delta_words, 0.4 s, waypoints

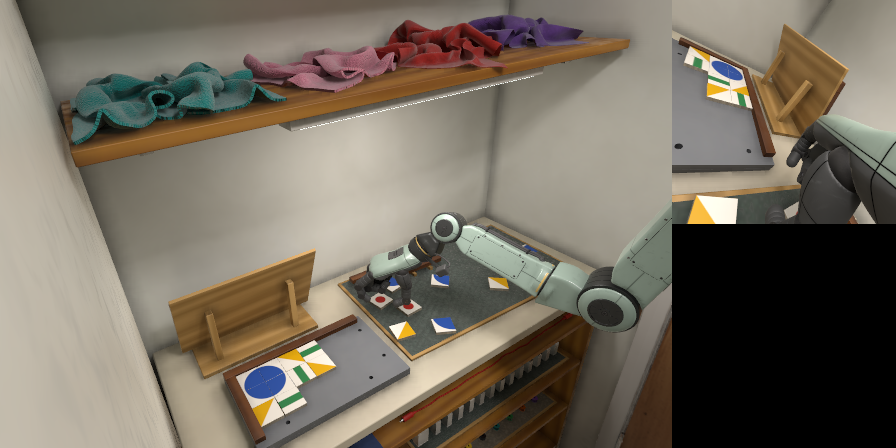R 72 708 865, -15 99 1, -98 -15 12, 35, tips 21 19 135, 21 93 136, 8 53 89, -14 49 79. Camera 769, -3 48 88, 100 6 0

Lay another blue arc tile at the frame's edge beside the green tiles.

R right 100 up 1 away 109 tipnear 1 cw 24 tipright 3 open 1t500500500i499500500m500500500r500500499
